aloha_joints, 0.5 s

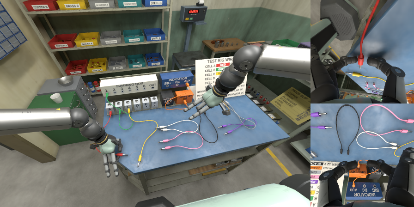R joints 126 65 -127 120 -70 3 41, 490 -341 1037, 20 5 -98, -19 98 1, 20, tips 0 -20 129, 23 99 133, 0 18 131, -23 102 129. L joints 93 39 -125 109 -44 8 -36, 417 122 853, -17 -32 -93, 97 -24 -9, 20, tips 0 20 128, 23 -103 129, 0 -18 131, -23 -103 129. Torso joints 787. Base. Camera 132 -17 1514, 68 -13 -72, -19 -98 0
[1.620, 0.682, -2.180, 1.911, -0.770, 0.139, -0.623, 0.16, 0.000, 0.020, 0.128, 0.023, -0.103, 0.129, 0.000, -0.018, 0.131, -0.023, -0.103, 0.129, 2.204, 1.141, -2.220, 2.099, -1.227, 0.051, 0.716, 0.16, 0.000, -0.020, 0.129, 0.023, 0.099, 0.133, 0.000, 0.018, 0.131, -0.023, 0.102, 0.129, 0.787, 0.000, 0.000, 0.000]

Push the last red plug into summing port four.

[1.614, 0.680, -2.184, 1.903, -0.773, 0.146, -0.623, 0.06, 0.000, 0.017, 0.129, 0.023, -0.103, 0.129, 0.000, -0.010, 0.131, -0.023, -0.103, 0.129, 2.206, 1.141, -2.220, 2.101, -1.229, 0.052, 0.718, 0.16, 0.000, -0.020, 0.129, 0.023, 0.103, 0.128, 0.000, 0.018, 0.131, -0.023, 0.103, 0.129, 0.787, 0.000, 0.000, 0.000]
